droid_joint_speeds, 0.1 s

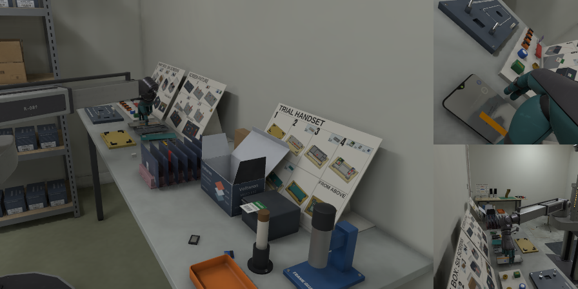R joints -46 88 318 33 -70 -68, 560 683 830, 3 1 -100, -29 96 0, 81, tips 15 -1 122, 23 96 121, 6 96 123, -9 32 79, -18 32 71. Torso joints 558. Base. Camera 645 -1088 1345, 16 92 -35, 99 -16 2

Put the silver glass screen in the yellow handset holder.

[0.00, -0.02, 0.003, 0.01, 0.02, -0.02, 0.13, 0.000, 0.000, 0.000, 0.000, 0.000, 0.000, 0.000, 0.000, 0.000, 0.000, 0.000, 0.000, 0.000, 0.000, 0.000, 0.000, 0.000, 0.000, 0.00]
